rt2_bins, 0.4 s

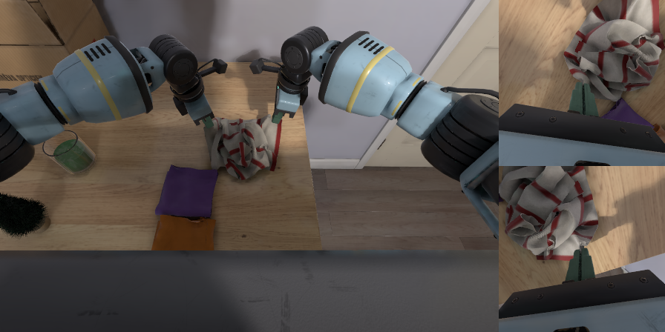R 618 -73 848, 8 16 -98, 99 -12 6, 2. L 602 109 849, 14 -16 -98, -91 -40 -7, 2. Base. Head 0 58. Camera 164 0 1337, 53 0 -85, 0 -100 0

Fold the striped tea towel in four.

0 131 99 170 120 115 135 255 135 124 171 140 116 100 255 128 128 128 128 128
